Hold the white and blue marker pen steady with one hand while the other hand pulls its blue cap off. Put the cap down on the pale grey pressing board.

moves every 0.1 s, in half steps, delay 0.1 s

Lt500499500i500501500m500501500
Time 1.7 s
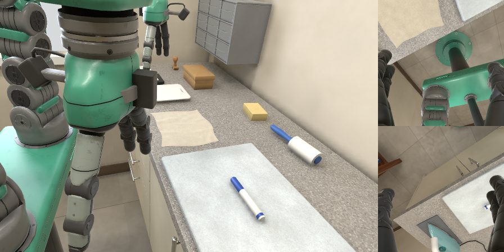C532 R482554304500600500518500598126t500425646i512574647m488574647e422477322 L480552419500600500482500402126t500575645i512426647m488426647e419477431

R508504507500504500500t500506500i500494500m500494500 L505506498500504500500t500494500i500506500m500506500
R520510515500510500500t500512500i500489500m500489500 L515510494500510500500t500488500i500512500m500512500
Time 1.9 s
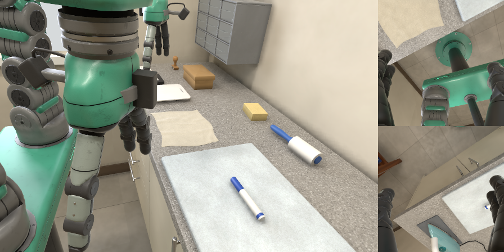C532 R482555304500600500519500598126t500427646i512572647m488572647e423477323 L481553419500600500481500402126t500573646i512428647m488428647e419478431

R533518526500516500500t500511500i500489500m500489500 L526518492500516500500t500489500i500512500m500512500
R546524537500524500500t500509499i500490499m500490499 L537524490500524500500t500490500i500511500m500511500
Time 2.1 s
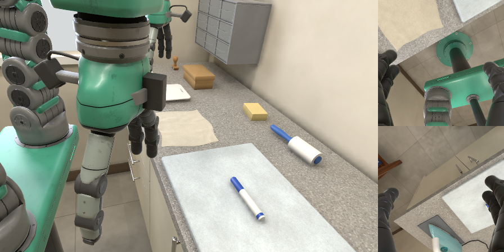C532 R487557308500600500527500596108t500437646i512562647m488562647e426477325 L484555418500600500473500404107t500563646i512439647m488439647e422479431

R560532546500528500500t500507500i500489500m500489500 L548530485500528500500t500493500i500511500m500511500
R570538554500528500500t500506500i500489500m500489500 L555534481500528500500t500495500i500511500m500511500
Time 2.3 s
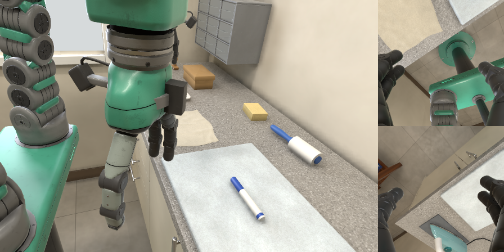C532 R492560312499600500535501594100t500440646i512557647m488557647e433479328 L488557417499600500465500406099t500559646i512443647m488443647e428480430

R573542559501528498500t500506500i500488500m500488500 L560538480501528498500t500495500i500511500m500511500
R573542559501528498500t500506500i500489500m500489500 L562538481499528497500t500494500i500511500m500511500
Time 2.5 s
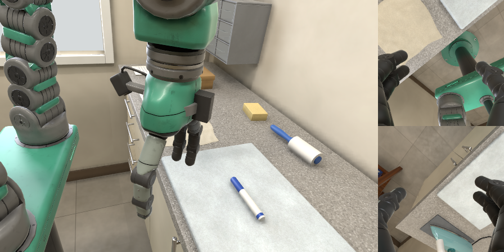C532 R502565320499600500547501588087t500445646i512548647m488548647e441481333 L496563414499600501453500412087t500556646i512452647m488452647e435483428

R575544558501530498500t500507500i500490500m500490500 L562536481499528497500t500492500i500510500m500510500
R575546558501530498500t500508500i500495500m500495500 L562538481498530499500t500491500i500505500m500505500
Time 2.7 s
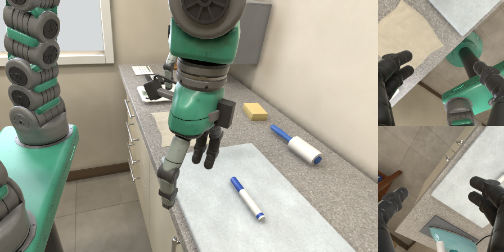C532 R509569324499600499554501584079t500447646i512544647m488544647e449484337 L501566412499600500446500416079t500552646i512456647m488456647e441486427

R573546557501528496500t500509500i500496500m500496500 L559538482499530497500t500491500i500503500m500503500
R571550557501528498500t500509500 L559538482499528497500t500492500i500502500m500502500
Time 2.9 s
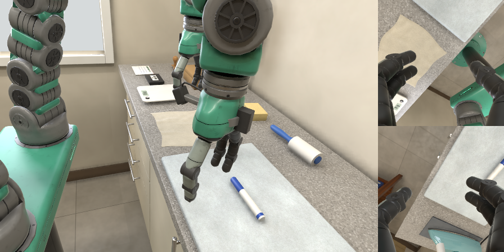C532 R519575332499600499565501576070t500454646i512541647m488541647e457487341 L509571410499600500435500424070t500546646i512459647m488459647e448490425

R570552556501528498500t500505499i500492499m500492499 L560538480501528498500i500508499m500508499
R570554556501528496500t500499500i500499500m500499500 L560538480501528498500t500502500i500501500m500501500
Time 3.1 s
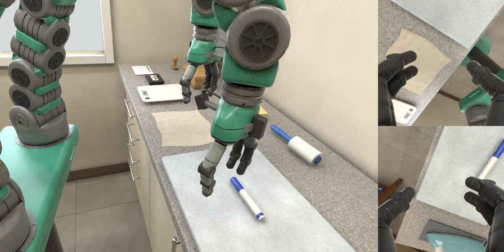C532 R524580336498600499571502571065t500457646i512539647m488539647e465492345 L514574408499600500429500429065t500543646i512461647m488461647e455493423

R570556554501530496500t500501500 L560540480499528497500t500498500
R568558553501530498500t500502500 L559536482499528497500
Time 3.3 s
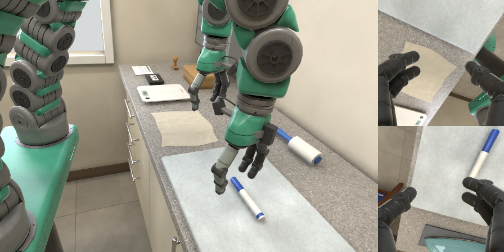C532 R532585342499600499578501563065t500456646i512538647m488538647e472497348 L521578406499600500422500437065t500544646i512461647m488461647e461497421

R561562549501528498500 L557536482499530497500
R556558545501528496500 L553536482500530500500
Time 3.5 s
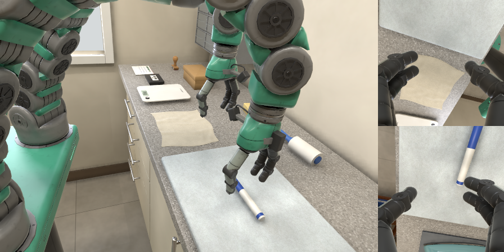C532 R539592348499600499584502554064t500458645i512539647m488539647e480502351 L527582404499600500416500446064t500541646i512460647m488460647e467502419

R546552537503528497500 L545528486501526498500
R536544530501524498500 L537526490499524497500
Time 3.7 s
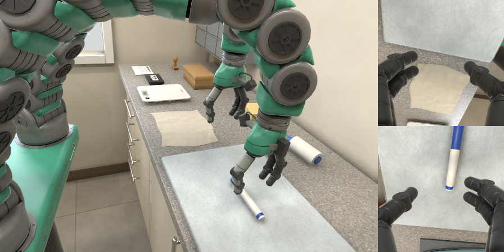C532 R544598352499600500589501545064t500459645i512540647m488540647e485507352 L532586402499600501411500455064t500541646i512460647m488460647e473506417

R527534520501518498500 L528516493499518497500
R519526513501514498500 L519512494500512500500
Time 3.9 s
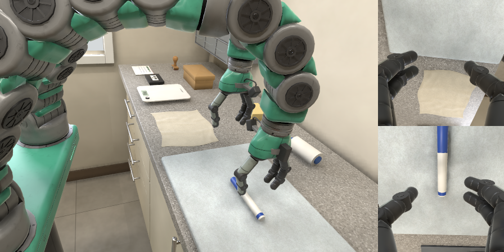C532 R547602354499600499592501538064t500459645i512540647m488540647e489510354 L535587401500600500408500462064t500541646i512460647m488460647e475509416

R512514508 L512508496500508500500
hold
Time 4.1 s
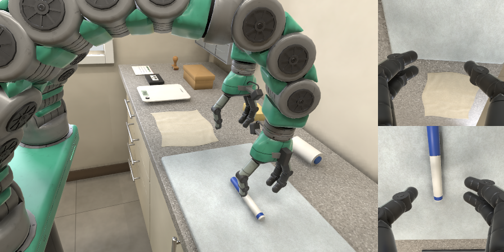C532 R548604355499600499594501535064t500459645i512540647m488540647e490512354 L537588401499600500406499465064t500541646i512460647m488460647e477510416

hold
hold
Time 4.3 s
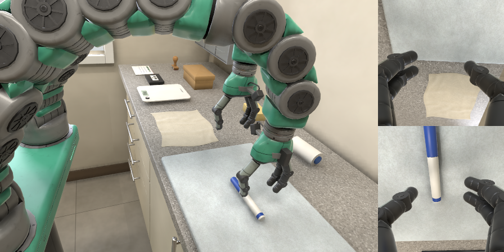C532 R549604355500600500594500535064t500459645i512540647m488540647e490512354 L537588401500600500406500465064t500541646i512460647m488460647e477510416

R499502497i500499500m500499500
R498518487t500506500i500494500m500494500
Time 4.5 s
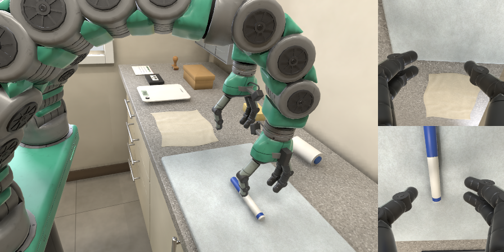C532 R549604355500600500594500535064t500459645i512539647m488539647e490512354 L537588401500600500406500465064t500541646i512460647m488460647e477510416

R496534475t500512500i500488500m500488500
R494542475502500501500t500512500i500488500m500488500e503518492
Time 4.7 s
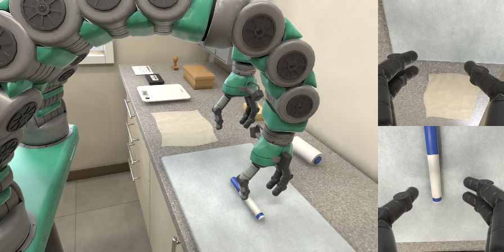C532 R548608353500600500594500535053t500464646i512535647m488535647e490513353 L537588401500600500406500465064t500541646i512460647m488460647e477510416

R495542479t500512500i500488500m500488500
R498532487t500512500i500487500m500487500
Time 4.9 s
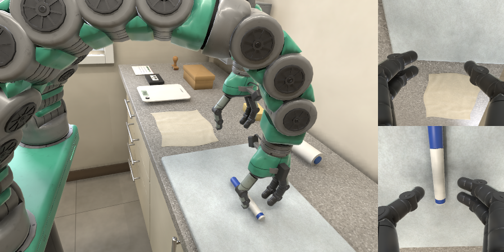C532 R548613350500600501594500535035t500473646i512525647m488525647e491515352 L537588401500600500406500465064t500541646i512460647m488460647e477510416

R499520496t500512500i500487500m500487500 L500500500
R500510500t500512500i500487500m500487500
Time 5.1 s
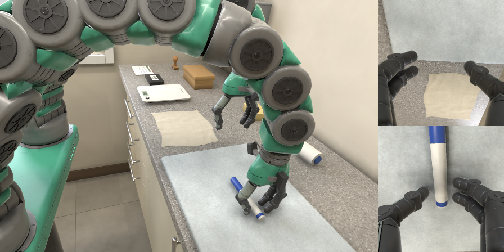C532 R548615350500600501594500535020t500481646i512518647m488518647e492516352 L537588401500600500406500465064t500541646i512460647m488460647e477510416

Rt500505499i500496499m500496499
R498502499t500513495i500489496m500489496
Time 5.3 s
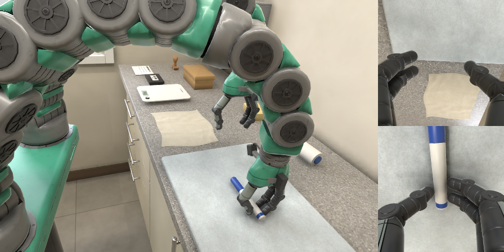C532 R548615350500600501594500535015t500483646i512515647m488515647e492516352 L537588401500600500406500465064t500541646i512460647m488460647e477510416

R498502499500500500500t500523487i500482491m500481491
R498498499t500529484i500477489m500477489
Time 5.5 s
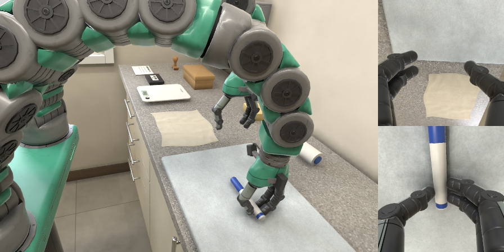C532 R548615350500600501593500535012t500485645i512514646m488514646e491516352 L537588401500600500406500465064t500541646i512460647m488460647e477510416

R498496499501500498500t500528484
R498490499504500489500i500477489m500477489
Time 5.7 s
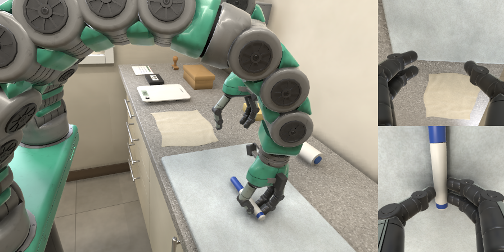C532 R548614350501600501593499536011t500486644i512514646m488514646e491516352 L537588401500600500406500465064t500541646i512460647m488460647e477510416

R498484499507500479500
R500478500512500472500
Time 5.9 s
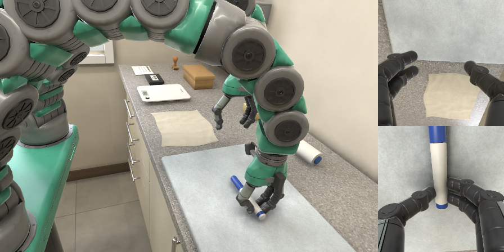C532 R548613350508600504593491535011t500486644i512514646m488514646e486513352 L537588401500600500406500465064t500541646i512460647m488460647e477510416

R499474502514500467500 L501500498
R501472503512500464500 L503500491
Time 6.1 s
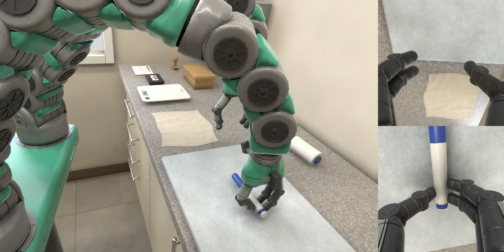C532 R548609350524597510590474534011t500486644i512514646m488514646e480508349 L537588400500600500406500465064t500541646i512460647m488460647e477510416

R502476505512500464500 L508502484
R504476506512500464500 L512504472
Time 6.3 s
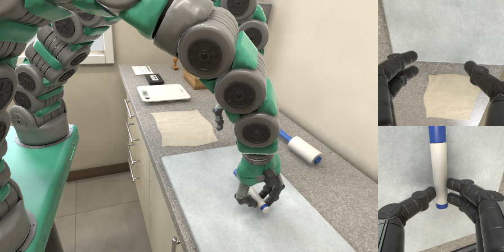C532 R549606351537592515586460533011t500486644i512514646m488514646e474505345 L538589398499600500406499465064t500541646i512460647m488460647e478511414

R506476508512502464500 L517506464
R507480509514502465500 L518504460499498497500
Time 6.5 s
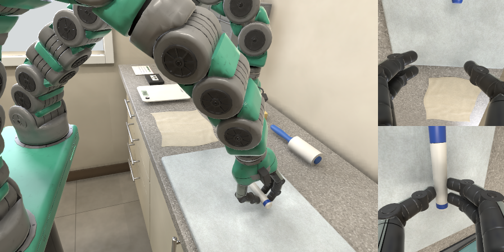C532 R550605351546587518582451531011t500486644i512514646m488514646e469504339 L539589395499600500406499465064t500541646i512460647m488460647e480513412

R509484511514500465500 L519504458
R511488512512500466500 L518508460
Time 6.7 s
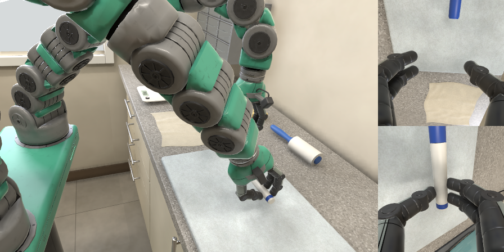C532 R551603353557579522574439527011t500486644i512514646m488514646e465505331 L542589390500600500407500464064t500541646i512460647m488460647e481515409

R507494509512500466500 L518508460
R506496506514500467500 L517502464
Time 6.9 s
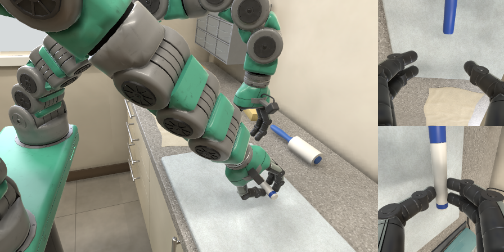C532 R552602354566570525566429525011t500486644i512514646m488514646e463509321 L544590386500600500407500464064t500541646i512460647m488460647e484518405

R506498508514500467500e489576397 L512506470
R506498506510500470500e493576417 L509504480499500497500
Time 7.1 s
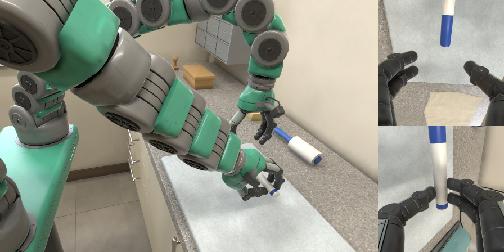C532 R553601355574561528557420521011t500486644i512514646m488514646e462516310 L545591383500600500407500464064t500541646i512460647m488460647e485521403

R502498505509500474500e493570434 L507502486
R501498503506500483500e495548458 L503500492
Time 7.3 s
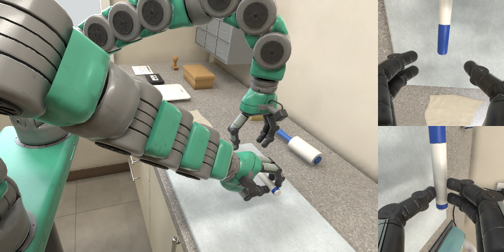C532 R554601355580552530549415518011t500486644i512514646m488514646e461524303 L546591381501600499407501464064t500541646i512460647m488460647e486521402

Re498522480
hold
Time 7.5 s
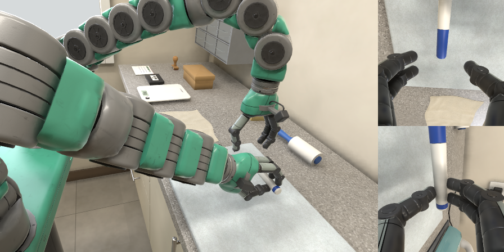C532 R553601356581549531546413518011t500486644i512514646m488514646e461526301 L546591381501600499407501464064t500541646i512460647m488460647e486521402

R501500498
L500500500t500498500i500502500m500502500
L503512492t500493500i500507500m500507500
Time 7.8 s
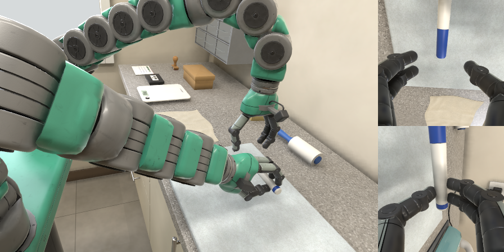C532 R554601356581549531546413518011t500486644i512514646m488514646e461527300 L546591381501600499407501464064t500541646i512460647m488460647e486521402

L506524483t500488500i500512500m500512500
L507532481500502500500t500488500i500512500m500512500
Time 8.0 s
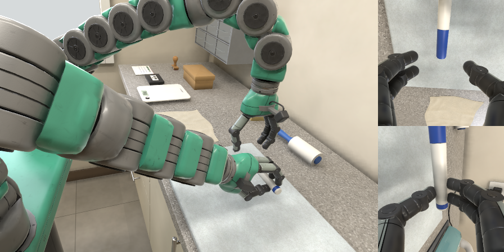C532 R554601356581549531546413518011t500486644i512514646m488514646e461527300 L546593380501600499407501464056t500537646i512464647m488464647e487523400

L508534484t500487500i500513500m500513500
L506528489t500486500i500513500m500513500
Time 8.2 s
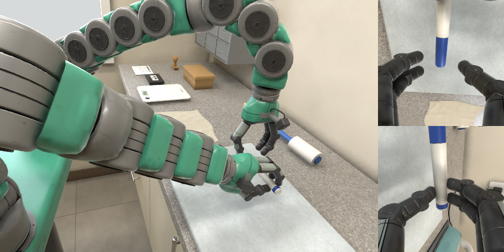C532 R554601356581549531546413518011t500486644i512514646m488514646e461527300 L547596378501600499406501465040t500529646i512472647m488472647e487525399

L504518495498500499500t500486500i500513500m500513500
L500510500t500495499i500504499m500504499
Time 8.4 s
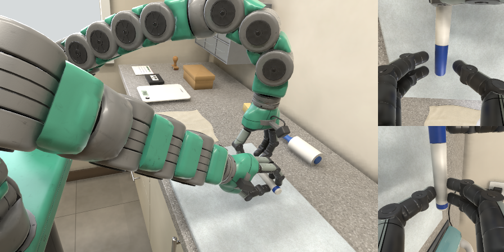C532 R554601356581549531546413518011t500486644i512514646m488514646e461527300 L547599376501600499406501465024t500520646i512479647m488479647e488526399

Lt500488495i500510497m500510497
Rt500526486i500476489m500476489 Lt500478489i500518493m500518493
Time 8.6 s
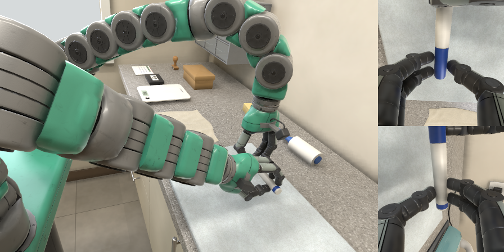C532 R554601356581549531546413518011t500486644i512514646m488514646e461527301 L547600376501600499406501465015t500515645i512484646m488484646e488526399

Lt500469483i500525489m500525489
L499500502
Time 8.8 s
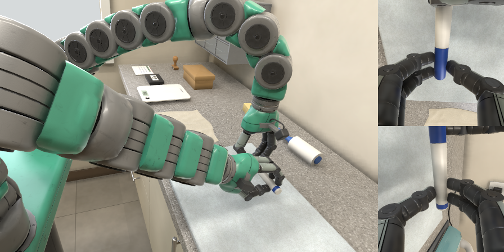C532 R554601356581549531546413518011t500486644i512514646m488514646e461527300 L547600376501600499406501465012t500514645i512485646m488485646e488526399

L497500508
L495500515t500472484
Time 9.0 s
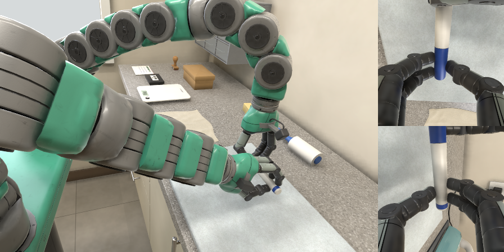C532 R553601356581549531546413517011t500486644i512514646m488514646e461527301 L547600377501600498406501465011t500513645i512485646m488485646e487525400

L491500525
L485500543
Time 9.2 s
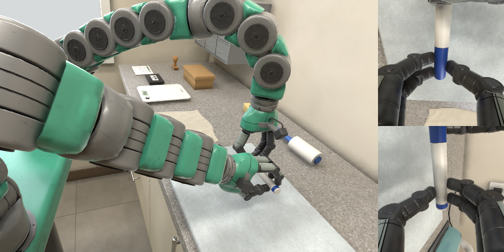C532 R553601356581549531546413518011t500486644i512514646m488514646e461527301 L547600378501600498406501465011t500513645i512485646m488485646e486524401

L479498554
L476500564
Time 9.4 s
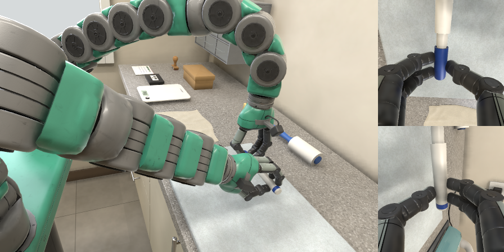C532 R554601355581549531546413517011t500486644i512514646m488514646e461527300 L545600384502600498406501465011t500513645i512485646m488485646e484520406

L475500565
L478498556
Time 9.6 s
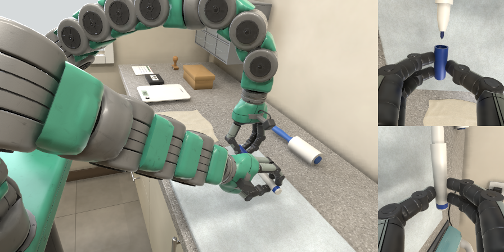C532 R554601355581549531546413517011t500486644i512514646m488514646e461527300 L542600391502600498406501465011t500513645i512485646m488485646e481517411

L484500541
L492500523
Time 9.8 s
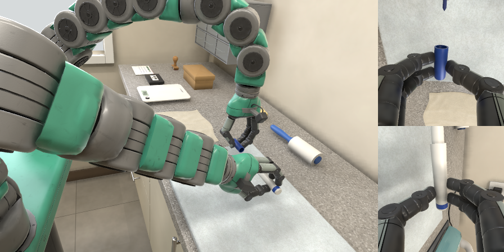C532 R554601355581549531546413517011t500486644i512514646m488514646e461527300 L540600397501600498406501465011t500513645i512485646m488485646e479515414

hold
hold
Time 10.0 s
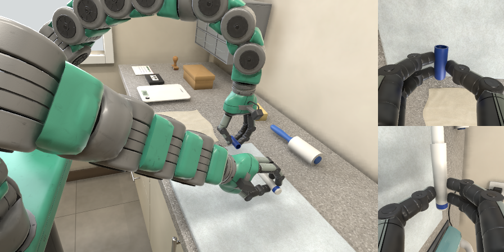C532 R554601355581549531546413517011t500486644i512514646m488514646e461527300 L539600398501600498406501465011t500513645i512485646m488485646e479515415

R497502497496500511500 L501502496
R493502491492500523500 L503506492
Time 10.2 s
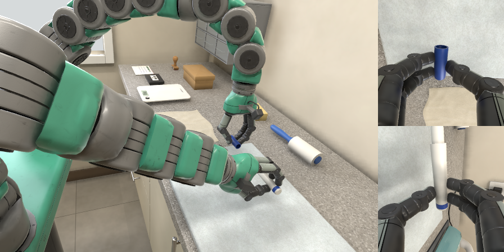C532 R553601355580552530549415518011t500486644i512514646m488514646e461524303 L540600398501600499406501465011t500513645i512485646m488485646e479515415

R488502487490500530500 L504510489
R484502486486500535500 L505516487501500503500
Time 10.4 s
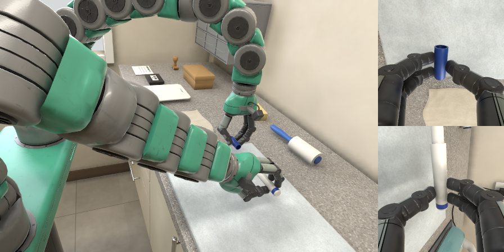C532 R552602354575559529555419521011t500486644i512514646m488514646e461515310 L540601397501600499406501465011t500513645i512485646m488485646e480516414

R484504484485500537500 L504520489
R486510487485500537500 L502522494
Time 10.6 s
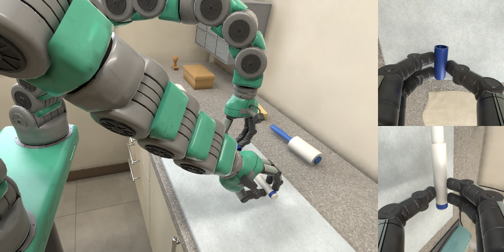C532 R550602352567570525565428525011t500486644i512514646m488514646e462508321 L540603396500600499406500465011t500513645i512485646m488485646e482518412

R491514489485500537500 L501524498
R492522493485500537500 L501524498
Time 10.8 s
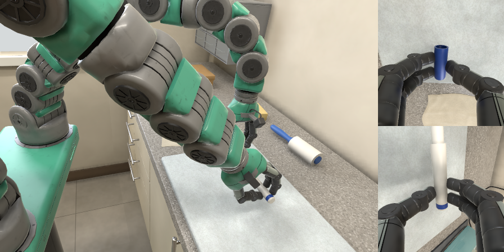C532 R549603351557579522574439528011t500486644i512514646m488514646e464504330 L540605395500600499406500465011t500513645i512485646m488485646e482519412

R498526495487500538500 L501524498
R501530498487500538500 L500522500
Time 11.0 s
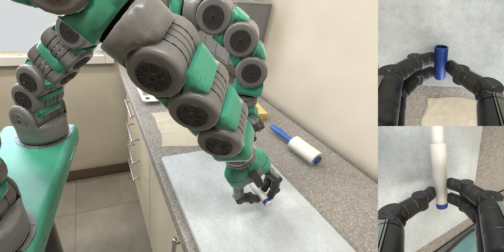C532 R548607350542589516584455531011t500486644i512514646m488514646e470504338 L541608395500600499406500465011t500513645i512485646m488485646e483520412

R504524501485500537500 L500520500502500501500
R504522501486500535500 L500518500
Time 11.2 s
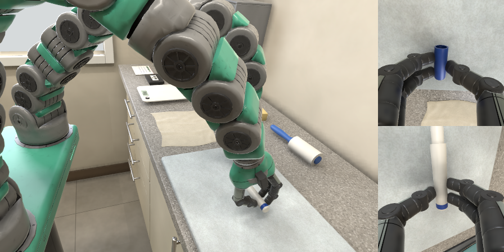C532 R548610350529595511589469533011t500486644i512514646m488514646e476506345 L541611395500600500406500465011t500513645i512485646m488485646e483521411

R504522501486500535500 L500516500
R504518499488500536500 L500514500500498500500
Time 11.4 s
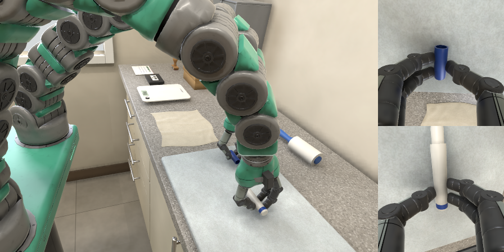C532 R547612350516599506592483535011t500486644i512514646m488514646e483509349 L540613395500600500406500465011t500513645i512485646m488485646e483522411

R504516499490500528500 L500512500
R503512499493500521500 L500510500
